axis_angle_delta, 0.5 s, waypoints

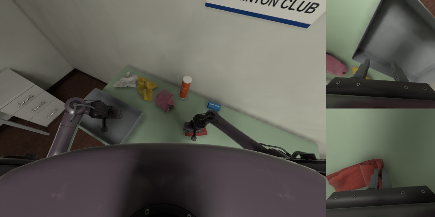R 347 -182 59, 1 13 -99, 15 98 13, 7. L 398 298 211, 26 0 -97, 0 100 0, 55. Base. Head 0 62. Camera 118 1 852, 47 0 -88, 0 -100 0

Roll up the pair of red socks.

right position: 0.3 -2.3 0.7; rotation: 0.96 -0.11 0.27 19.1; gripper: 0.1
left position: 0.0 0.0 0.0
base: 0.0 0.1 0.0
